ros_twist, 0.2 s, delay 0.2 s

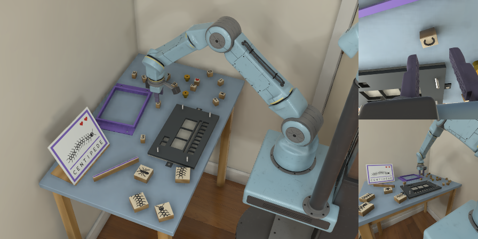R 641 -69 64, -1 0 -100, 9 -100 0, 38. Base. Camera 34 1140 1331, 27 -64 -72, -92 -39 0

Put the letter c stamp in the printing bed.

twist: {linear: {x: 0.003, y: -0.007, z: -0.062}, angular: {x: -0.04, y: -0.01, z: 0.07}}
gripper: {position: 0.000}
cmd_vel: {linear: {x: 0.000, y: 0.000}, angular: {z: 0.00}}
